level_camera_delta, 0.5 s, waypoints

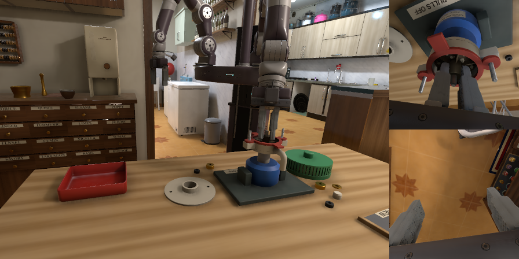R -184 78 1157, 0 100 0, 69 0 -73, 94. L 194 162 537, -9 93 -35, 97 0 -25, 17. Base. Camera 305, 1 27 96, 100 -3 0

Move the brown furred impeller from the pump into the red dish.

R500500502500500500500 L500470501499500500483 B500500500
